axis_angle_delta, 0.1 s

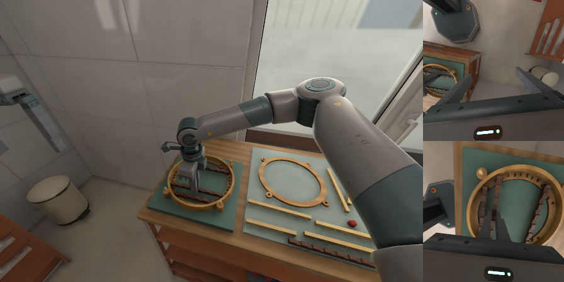R 525 33 56, 0 0 -100, 94 -33 0, 11. L 474 426 319, 0 0 -100, 0 100 0, 128. Base. Camera 142 -4 561, 80 -6 -59, -7 -100 0

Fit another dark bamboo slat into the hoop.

right position: 0.0 0.0 -0.7; gripper: 0.0
left position: 0.0 0.0 0.0; rotation: 0.71 -0.70 0.02 0.1
base: 0.0 0.0 0.0
